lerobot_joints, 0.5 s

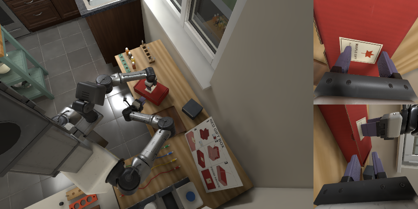R joints 72 2 -115 96 -1 -95 -155, 519 80 122, 96 0 -30, 30 0 96, 30. L joints 75 12 -90 48 79 -77 -52, 677 112 91, 3 0 -100, 100 1 3, 62. Torso joints 416. Base. Camera 114 -374 1333, 33 26 -91, 57 -82 -3
{"right_j1.pos": 72.2, "right_j2.pos": 1.7, "right_j3.pos": -115.0, "right_j4.pos": 96.4, "right_j5.pos": -1.4, "right_j6.pos": -94.9, "right_j7.pos": -155.2, "right_grip.pos": 32, "left_j1.pos": 74.8, "left_j2.pos": 11.7, "left_j3.pos": -89.5, "left_j4.pos": 48.0, "left_j5.pos": 79.5, "left_j6.pos": -76.7, "left_j7.pos": -52.1, "left_grip.pos": 66, "t1.pos": 416.0, "forward.pos": 0.0, "left.pos": 0.0, "turn_left.pos": 0.0}

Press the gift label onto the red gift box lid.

{"right_j1.pos": 72.1, "right_j2.pos": 1.7, "right_j3.pos": -115.1, "right_j4.pos": 96.4, "right_j5.pos": -1.4, "right_j6.pos": -94.9, "right_j7.pos": -155.2, "right_grip.pos": 32, "left_j1.pos": 73.9, "left_j2.pos": 12.3, "left_j3.pos": -89.3, "left_j4.pos": 47.6, "left_j5.pos": 79.2, "left_j6.pos": -76.0, "left_j7.pos": -53.0, "left_grip.pos": 24, "t1.pos": 416.0, "forward.pos": 0.2, "left.pos": -0.1, "turn_left.pos": 0.0}
